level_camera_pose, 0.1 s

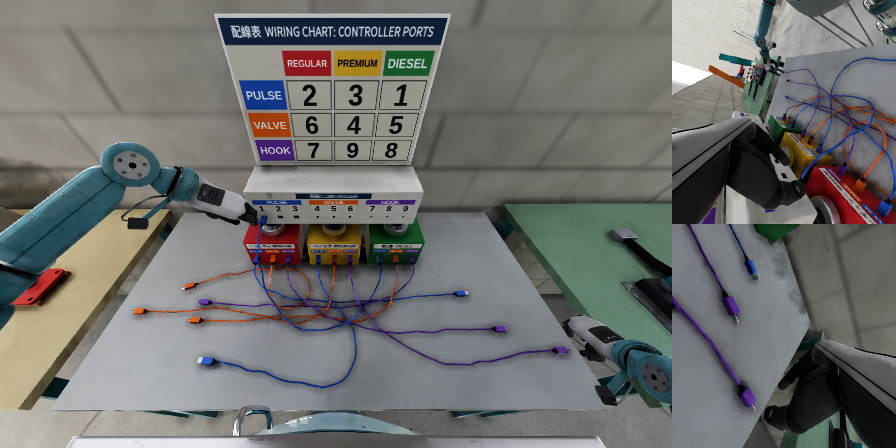R 592 597 171, 42 90 3, -8 0 100, 15, tips 15 26 124, 15 69 125, 7 43 74. L -216 375 370, 4 91 42, -99 -2 13, 15, tips 17 -26 124, 15 -69 125, 7 -43 72. Base. Head 0 46. Camera 662, 0 72 69, 100 0 0
R648649293542590503492500600015t500500500i500500500m500500500 L446594343504591542401498513015t500500500i500500500m500500500 B500500500 E500500

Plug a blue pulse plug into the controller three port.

Ri500499500m500500499 L441594334501590543400502497015t498501500m500500502
